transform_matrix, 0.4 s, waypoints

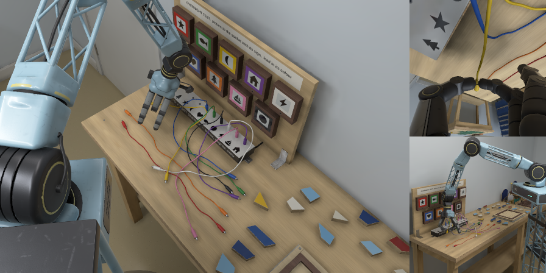R 678 -201 73, 6 34 -94, -95 30 5, 4, tips 0 -16 158, 30 94 176, 0 11 160, -30 95 176. Base. Camera -302 -284 1156, 60 -6 -80, -10 -99 0
matrix: -0.303 -0.951 0.059 0.678 -0.892 0.305 0.335 -0.201 -0.337 0.049 -0.940 0.073; gripper: 0.004; thumb: 0.000 -0.016 0.158; index: 0.030 0.094 0.176; middle: 0.000 0.011 0.160; ring: -0.030 0.095 0.176
base: 0.000 0.000 0.000

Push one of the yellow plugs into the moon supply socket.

matrix: -0.289 -0.947 0.143 0.678 -0.941 0.308 0.141 -0.215 -0.177 -0.094 -0.980 0.096; gripper: 0.000; thumb: 0.000 -0.006 0.153; middle: 0.000 -0.004 0.151
